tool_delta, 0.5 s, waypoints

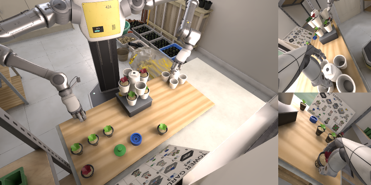R -310 732 444, 0 100 0, 57 0 -82, 40, tips 14 22 134, 26 78 135, 7 78 135, -11 43 69. L 277 667 789, 0 100 0, 58 0 82, 75, tips 11 -5 134, 26 -96 135, 7 -97 136, -11 -43 71. Camera 795, 2 76 65, 100 -3 0

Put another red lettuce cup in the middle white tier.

R510504397500500483485t500511499i499494499m500495498r500501494 L499500500500500500501t500500500i500500500m500500500r500500500
